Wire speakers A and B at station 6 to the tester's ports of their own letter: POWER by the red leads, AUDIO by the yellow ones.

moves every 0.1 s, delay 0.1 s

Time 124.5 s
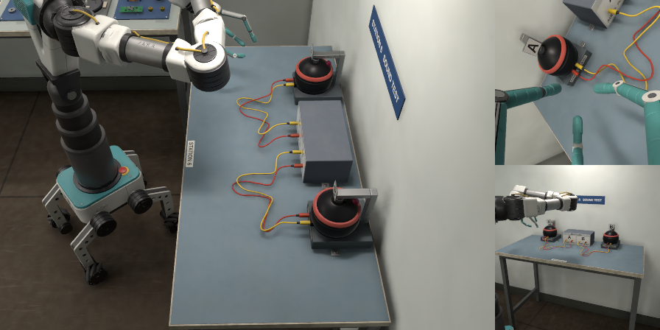C550 R501733566571571499429571501054t500467699i529517699m471517699e475685482

hold
hold
hold
hold
hold
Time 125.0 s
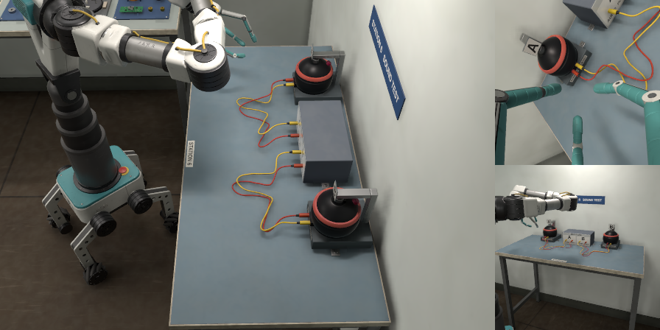C550 R501733566571571499429571501054t500467699i529517699m471517699e475685482

done
